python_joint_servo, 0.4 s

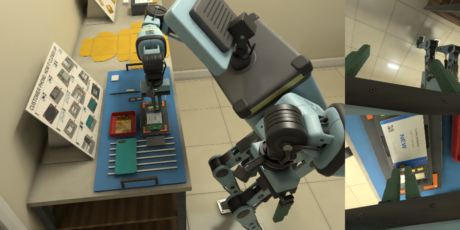R joints 144 46 -101 128 -77 84 1, 404 -173 867, 0 0 -100, 98 -18 0, 10. L joints 70 125 -4 122 134 -101 24, 279 425 1067, 0 0 -100, 0 -100 0, 110. Torso joints 288. Base. Camera 558 736 1662, -17 -72 -68, -96 27 -4
right.servo_j([2.515, 0.799, -1.771, 2.234, -1.352, 1.465, 0.009])
right.gripper.move(0.010)
left.servo_j([1.219, 2.184, -0.078, 2.131, 2.332, -1.767, 0.415])
left.gripper.move(0.110)
torso.move(0.288)
base.move(0.000, 0.000, 0.000)

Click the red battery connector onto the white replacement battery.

right.servo_j([2.505, 0.797, -1.789, 2.239, -1.373, 1.449, 0.022])
right.gripper.move(0.020)
